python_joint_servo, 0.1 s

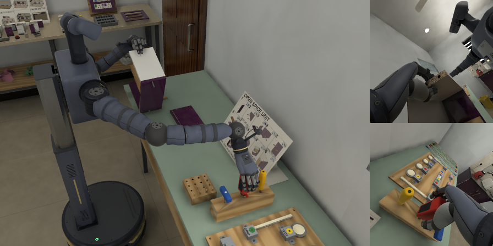R joints 86 62 -88 50 53 -79 79, 559 -696 1038, 0 0 -100, 5 -100 0, 65, tips 15 7 125, 21 87 125, 4 87 125, -12 88 121, -28 89 109. L joints 14 43 10 105 147 -81 -59, 395 229 1209, -3 -93 -37, 2 37 -93, 9, tips 15 -33 124, 24 -57 125, 7 -57 125, -10 -43 56, -22 -42 51. Torso joints 759. Base. Camera -46 -1446 2086, 31 72 -63, 92 -39 1
right.servo_j([1.498, 1.089, -1.533, 0.878, 0.930, -1.384, 1.383])
right.gripper.move(0.065)
right.move_thumb(0.015, 0.007, 0.125)
right.move_index(0.021, 0.087, 0.125)
right.move_middle(0.004, 0.087, 0.125)
right.move_ring(-0.012, 0.088, 0.121)
right.move_little(-0.028, 0.089, 0.109)
left.servo_j([0.252, 0.743, 0.179, 1.840, 2.573, -1.411, -1.026])
left.gripper.move(0.009)
left.move_thumb(0.015, -0.033, 0.124)
left.move_index(0.024, -0.057, 0.125)
left.move_middle(0.007, -0.057, 0.125)
left.move_ring(-0.010, -0.043, 0.056)
left.move_little(-0.022, -0.042, 0.051)
torso.move(0.759)
base.move(0.000, 0.000, 0.000)

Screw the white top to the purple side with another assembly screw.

right.servo_j([1.498, 1.090, -1.532, 0.880, 0.930, -1.384, 1.382])
right.gripper.move(0.060)
right.move_thumb(0.015, 0.011, 0.125)
right.move_index(0.021, 0.083, 0.125)
right.move_middle(0.004, 0.083, 0.125)
right.move_ring(-0.012, 0.084, 0.121)
right.move_little(-0.028, 0.086, 0.109)
left.servo_j([0.253, 0.743, 0.179, 1.842, 2.573, -1.412, -1.026])
left.gripper.move(0.000)
left.move_thumb(0.021, -0.079, 0.096)
left.move_index(0.018, -0.030, 0.110)
left.move_middle(0.004, -0.034, 0.111)
left.move_ring(-0.011, -0.043, 0.056)
